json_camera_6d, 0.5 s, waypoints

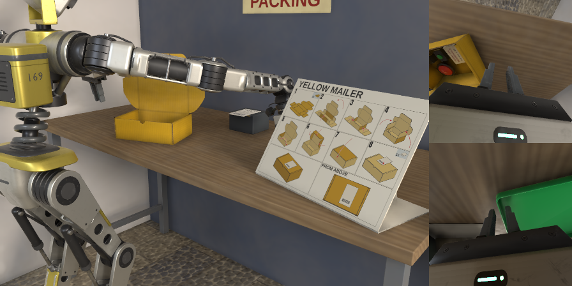R 266 18 1373, 23 97 9, 65 -22 73, 22. L -445 -174 1623, 16 90 42, -68 -21 70, 26. Base. Camera 438, -1 -96 -29
{"right": {"position": [0.266, 0.018, 1.373], "rotation": [-0.727, 0.104, 0.678, 0.648, -0.220, 0.729], "gripper": 0.022}, "left": {"position": [-0.445, -0.174, 1.623], "rotation": [-0.717, 0.395, -0.575, -0.679, -0.206, 0.704], "gripper": 0.026}, "base": [0.000, 0.000, 0.000]}

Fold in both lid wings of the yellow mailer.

{"right": {"position": [0.256, -0.030, 1.364], "rotation": [-0.726, 0.101, 0.680, 0.650, -0.222, 0.727], "gripper": 0.022}, "left": {"position": [-0.445, -0.174, 1.623], "rotation": [-0.717, 0.392, -0.576, -0.679, -0.206, 0.705], "gripper": 0.026}, "base": [0.000, 0.000, 0.000]}
